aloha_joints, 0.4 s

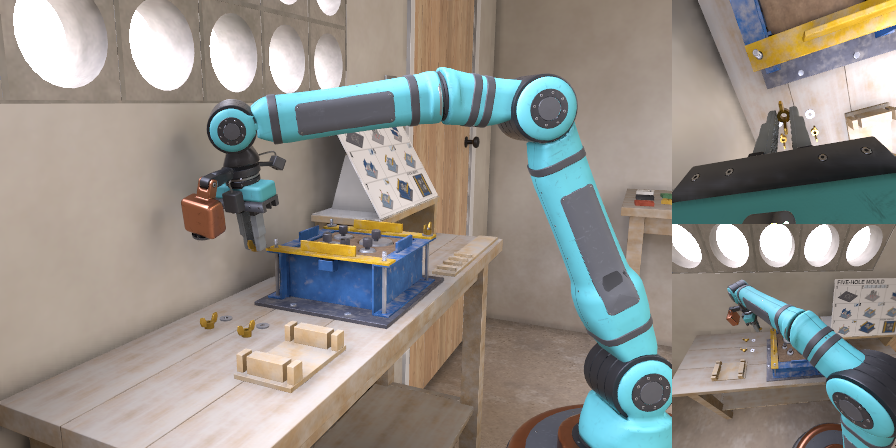R joints -24 19 78 -10 90 -51, 770 271 134, -6 -21 -98, -97 26 0, 17. Camera 304 1252 385, 29 -94 -20, -96 -30 -1
[-0.415, 0.329, 1.367, -0.168, 1.578, -0.888, 0.15]

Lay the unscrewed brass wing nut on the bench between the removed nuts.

[-0.499, 0.426, 1.351, -0.153, 1.508, -0.792, 0.00]
